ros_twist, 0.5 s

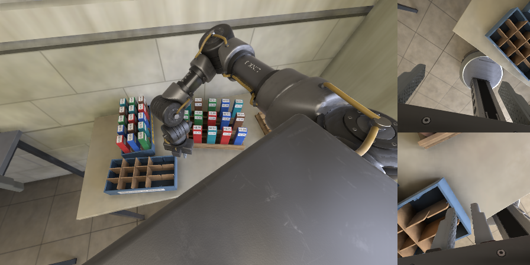R 387 -139 988, 1 -1 -100, -72 -69 0, 22. L 431 330 1237, 0 0 -100, 0 -100 0, 110. Base. Head -35 57. Camera 108 -40 1618, 44 -31 -84, -57 -82 0

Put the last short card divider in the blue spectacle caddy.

right_twist: {linear: {x: -0.092, y: -0.262, z: 0.033}, angular: {x: 0.00, y: 0.01, z: -0.60}}
right_gripper: {position: 0.022}
left_twist: {linear: {x: 0.000, y: 0.000, z: 0.000}, angular: {x: 0.00, y: 0.00, z: 0.00}}
left_gripper: {position: 0.110}
cmd_vel: {linear: {x: 0.000, y: 0.000}, angular: {z: 0.000}}
head: {pan: 0.00, tilt: 0.00}
